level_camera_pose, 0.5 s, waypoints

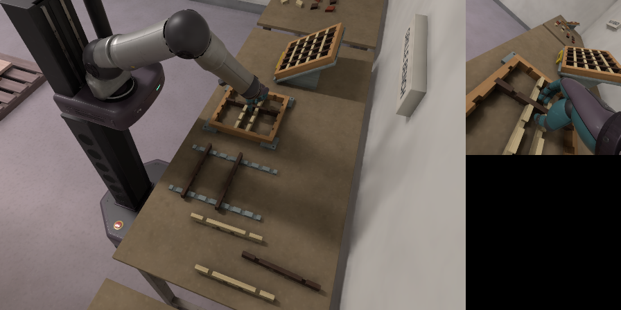R 80 862 892, 2 100 5, 36 -5 93, 31, tips 15 23 124, 24 69 126, 6 68 125, -10 40 64, -21 38 56. Base. Camera 1697, 0 80 60, 100 0 0
R520716473502600505536495593031t500500500i500500500m500500500r500500500l500500500 B500500500

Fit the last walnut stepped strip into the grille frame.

R522708450503600504574495567032i500502500m500501500r500500501l500500502
